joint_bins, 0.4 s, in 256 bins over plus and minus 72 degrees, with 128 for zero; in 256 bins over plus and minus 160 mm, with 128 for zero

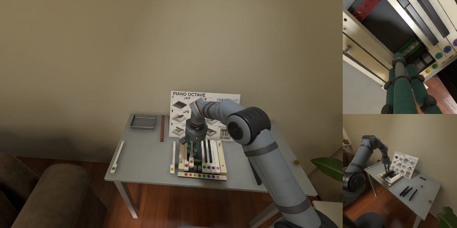R joints 63 -94 52 72 -17 66 14, 527 102 92, 0 1 -100, -1 -100 -1, 23. Torso joints 742. Base. Camera 24 175 803, 74 6 -67, 8 -100 0

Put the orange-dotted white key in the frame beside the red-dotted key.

129 128 129 128 129 126 128 31 128 128 128 128
